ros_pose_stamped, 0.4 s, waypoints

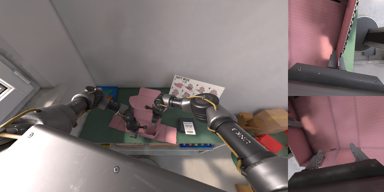R 487 46 867, 0 10 -99, 100 5 0, 85. L 352 149 800, 1 -14 -99, -100 -5 0, 3. Base. Camera 123 23 1625, 60 18 -78, 29 -96 0
right_pose: {position: {x: 0.4875, y: 0.0460, z: 0.8672}, orientation: {x: -0.689, y: -0.723, z: -0.035, w: 0.036}}
right_gripper: {position: 0.0851}
left_pose: {position: {x: 0.3518, y: 0.1494, z: 0.7998}, orientation: {x: 0.721, y: -0.689, z: 0.051, w: 0.048}}
left_gripper: {position: 0.0027}
base: {forward: 0.0000, left: 0.0000, turn_left: 0.000}

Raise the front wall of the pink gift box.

right_pose: {position: {x: 0.5133, y: 0.0026, z: 0.8683}, orientation: {x: -0.691, y: -0.723, z: 0.002, w: 0.000}}
right_gripper: {position: 0.0997}
left_pose: {position: {x: 0.3520, y: 0.1495, z: 0.7987}, orientation: {x: 0.721, y: -0.689, z: 0.050, w: 0.050}}
left_gripper: {position: 0.0004}
base: {forward: 0.0001, left: 0.0000, turn_left: 0.000}
